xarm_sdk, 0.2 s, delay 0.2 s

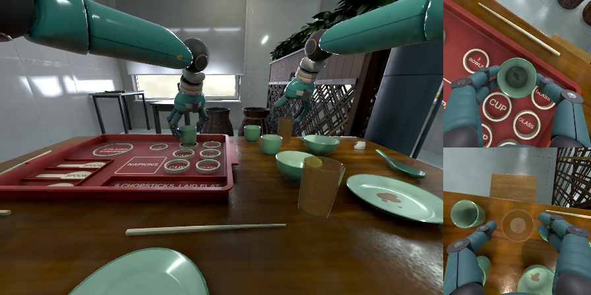R 797 -235 845, 49 8 -87, 17 -98 1, 69, tips 0 -44 146, 12 43 146, -12 43 146. L 735 112 814, 44 21 -87, 49 -87 4, 52, tips 0 35 145, 12 -34 147, -12 -34 146. Base. Head 0 21. Camera 190 0 957, 94 0 -35, 0 -100 0
right.set_servo_cartesian([796.8, -234.8, 845.3, 179.2, -29.9, 10.4])
right.set_gripper_position(468)
right.move_thumb(0.0, -43.8, 145.7)
right.move_index(11.5, 42.7, 146.5)
right.move_middle(-11.5, 42.7, 146.5)
left.set_servo_cartesian([735.4, 112.1, 814.1, 177.4, -28.9, 30.7])
left.set_gripper_position(350)
left.move_thumb(0.0, 35.0, 145.3)
left.move_index(11.5, -34.2, 146.6)
left.move_middle(-11.5, -34.0, 146.4)
base.move(0.0, 0.0, 0.0)
head.move(-0.1, 20.6)

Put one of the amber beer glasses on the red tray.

right.set_servo_cartesian([796.9, -235.0, 830.3, 179.1, -30.0, 10.4])
right.set_gripper_position(470)
right.move_thumb(0.0, -44.1, 145.7)
right.move_index(11.5, 42.8, 146.8)
right.move_middle(-11.5, 42.8, 146.8)
left.set_servo_cartesian([735.4, 112.1, 802.8, 177.1, -29.0, 30.9])
left.set_gripper_position(246)
left.move_thumb(0.0, 16.2, 141.1)
left.move_index(11.5, -18.8, 143.6)
left.move_middle(-11.5, -19.9, 143.4)
base.move(-0.1, 0.0, 0.0)
